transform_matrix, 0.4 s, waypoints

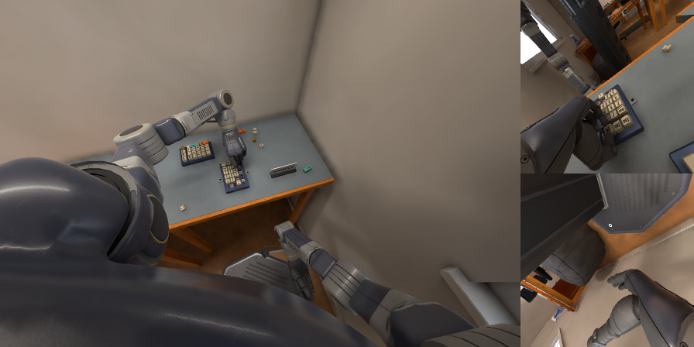R 108 -149 656, -73 -62 27, -19 -19 -96, 96, tips 15 -12 123, 21 106 124, 4 106 125, -13 107 122, -28 104 102. L 456 270 829, -5 -4 -100, 76 64 -6, 6, tips 18 -31 107, 18 -59 108, 7 -44 66, -10 -41 59, -21 -41 53. Base. Camera 97 25 1438, 48 18 -86, 34 -94 0
right matrix: -0.653 -0.189 -0.733 0.108 0.757 -0.192 -0.624 -0.149 -0.023 -0.963 0.269 0.656; gripper: 0.096; thumb: 0.015 -0.012 0.123; index: 0.021 0.106 0.124; middle: 0.004 0.106 0.125; ring: -0.013 0.107 0.122; little: -0.028 0.104 0.102
left matrix: -0.646 0.762 -0.046 0.456 0.763 0.645 -0.039 0.270 0.000 -0.061 -0.998 0.829; gripper: 0.006; thumb: 0.018 -0.031 0.107; index: 0.018 -0.059 0.108; middle: 0.007 -0.044 0.066; ring: -0.010 -0.041 0.059; little: -0.021 -0.041 0.053
base: 0.000 0.000 0.000

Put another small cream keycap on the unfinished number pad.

right matrix: -0.653 -0.189 -0.733 0.108 0.757 -0.192 -0.624 -0.149 -0.022 -0.963 0.269 0.656
left matrix: -0.646 0.762 -0.046 0.456 0.763 0.645 -0.040 0.270 -0.001 -0.061 -0.998 0.829; gripper: 0.008; thumb: 0.018 -0.029 0.107; index: 0.018 -0.061 0.108; middle: 0.006 -0.044 0.066
